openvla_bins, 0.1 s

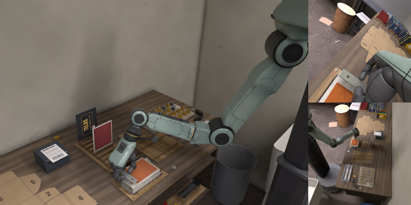R -120 311 1173, 6 84 55, -69 43 -59, 8, tips 22 36 129, 24 73 130, 8 53 80, -13 50 71. Base. Camera 899, 3 -88 -48

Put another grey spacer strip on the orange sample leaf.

127 130 128 128 128 128 0 128 128 128 128 128 128 128 128 128 128 128 128 128 128 128
